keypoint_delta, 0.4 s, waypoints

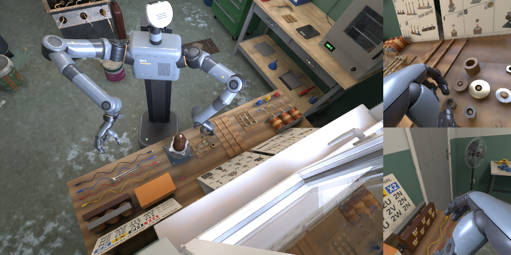R -295 1019 398, 36 76 -54, -84 1 -55, 72, tips 17 2 124, 28 91 125, 6 91 124, -13 40 66. L 276 1316 647, -2 99 -14, -99 0 12, 12, tips 17 -26 107, 26 -66 108, 6 -44 75, -13 -40 66. Base. Camera 1344, 11 88 46, 99 -12 0

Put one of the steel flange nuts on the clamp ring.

R501500500495500499503500503t500500500i500500500m500500500r500501499 L503515499495500501504500500t500500500i500499500m500500500r500500500 B500500500
